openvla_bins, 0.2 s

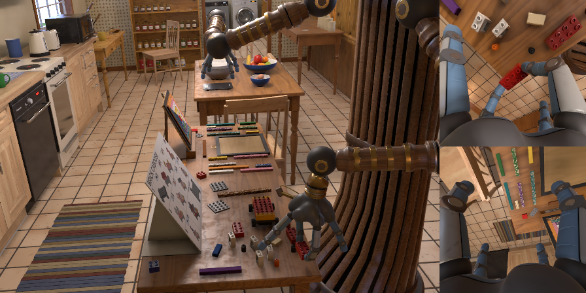R 4 -397 2262, 4 92 40, -83 25 -50, 195, tips 0 -110 179, 109 0 179, 0 109 179, -109 0 179. L 249 300 1247, -10 92 37, -12 -38 92, 57, tips 0 38 178, 128 0 171, 0 -38 177, -124 0 174. Base. Camera 1598, -4 -92 -39

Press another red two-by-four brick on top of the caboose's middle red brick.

128 128 128 128 128 128 255 128 128 128 128 128 128 128 128 128 128 128 128 128 122 125 128 128 128 55 128 128 128 128 128 128 128 128 128 128 128 128 128 128 128
